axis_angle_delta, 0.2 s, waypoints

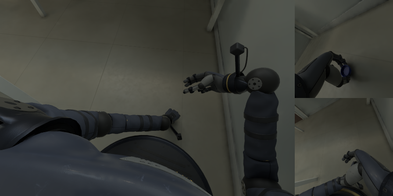R 437 -5 430, -38 75 -53, 85 7 -52, 58, tips 15 11 125, 23 84 125, 6 83 125, -10 40 67, -22 39 60. L 442 -4 22, 6 9 -99, -91 42 -2, 33, tips 15 -21 124, 24 -70 126, 6 -70 125, -10 -41 58, -21 -40 53. Base. Head 22 62. Camera 110 24 889, 43 18 -88, 38 -93 0

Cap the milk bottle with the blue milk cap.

right position: 0.1 0.2 3.1; rotation: 0.92 -0.03 0.39 5.2; gripper: 5.8; thumb: 0.0 0.0 0.0; index: 0.0 -0.1 0.0; middle: 0.0 0.0 0.0; ring: 0.0 0.0 0.0; little: 0.0 0.0 0.0
left position: 0.0 -0.1 3.2; rotation: 0.51 -0.34 -0.79 0.1; gripper: 1.9; thumb: 0.1 -1.6 -0.4; index: -0.1 0.7 -0.2; middle: 0.0 1.1 -0.4; ring: 0.0 -0.1 -0.1; little: 0.0 -0.1 -0.2
base: 0.0 0.0 0.0
